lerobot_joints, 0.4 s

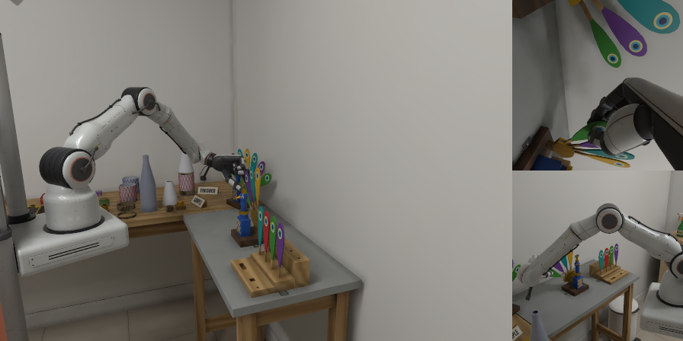R joints -21 53 79 130 -92 -91, 724 -25 166, -25 -85 -46, 94 -32 10, 3, tips 20 53 176, 33 77 178, 9 79 178, -14 61 79, -31 59 72. Torso joints 542. Base. Camera -216 -1137 578, 66 72 -23, 74 -67 0
{"j1.pos": -20.9, "j2.pos": 52.5, "j3.pos": 79.0, "j4.pos": 129.6, "j5.pos": -91.9, "j6.pos": -91.0, "grip.pos": 3, "thumb_x.pos": 19.8, "thumb_y.pos": 53.0, "thumb_z.pos": 176.3, "index_x.pos": 32.9, "index_y.pos": 76.6, "index_z.pos": 177.9, "middle_x.pos": 8.8, "middle_y.pos": 79.0, "middle_z.pos": 177.7, "ring_x.pos": -14.1, "ring_y.pos": 61.1, "ring_z.pos": 79.2, "little_x.pos": -30.9, "little_y.pos": 59.0, "little_z.pos": 72.2, "t1.pos": 542.3, "forward.pos": 0.0, "left.pos": 0.0, "turn_left.pos": 0.0}

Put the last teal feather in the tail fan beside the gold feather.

{"j1.pos": -21.0, "j2.pos": 52.5, "j3.pos": 79.1, "j4.pos": 129.6, "j5.pos": -91.9, "j6.pos": -90.9, "grip.pos": 11, "thumb_x.pos": 20.7, "thumb_y.pos": 48.3, "thumb_z.pos": 176.4, "index_x.pos": 32.9, "index_y.pos": 84.6, "index_z.pos": 177.9, "middle_x.pos": 8.8, "middle_y.pos": 85.0, "middle_z.pos": 177.7, "ring_x.pos": -14.0, "ring_y.pos": 59.7, "ring_z.pos": 86.6, "little_x.pos": -31.1, "little_y.pos": 57.8, "little_z.pos": 78.5, "t1.pos": 542.3, "forward.pos": 0.0, "left.pos": 0.0, "turn_left.pos": 0.0}
